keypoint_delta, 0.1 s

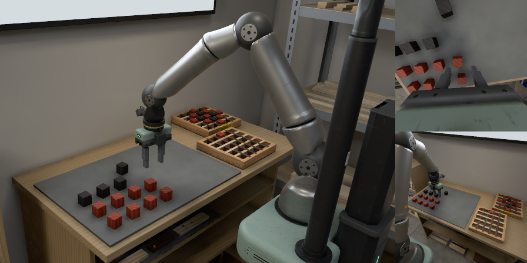R -106 617 1137, 0 100 0, 75 -1 67, 49. Camera 1530, 3 40 91, 100 -6 0

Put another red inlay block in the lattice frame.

R495519491499500498499501498
